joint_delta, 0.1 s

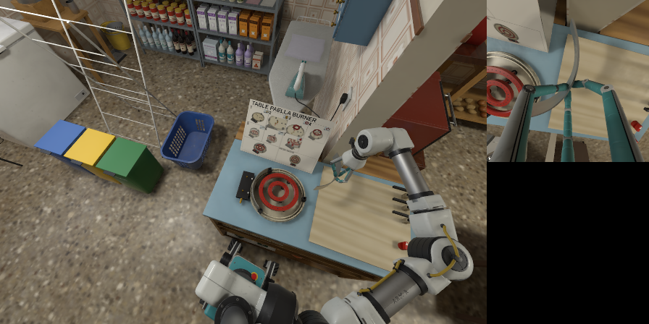R joints 103 38 -90 74 -86 96 -45, 636 -179 971, 1 0 -100, -15 -99 0, 5, tips 0 -4 197, 10 5 199, -10 6 200. Torso joints 292. Base. Camera 109 22 1799, 42 23 -88, 47 -88 -1

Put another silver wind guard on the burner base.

R503458513516507509310499t500512496i497489497m504489497 B500500500
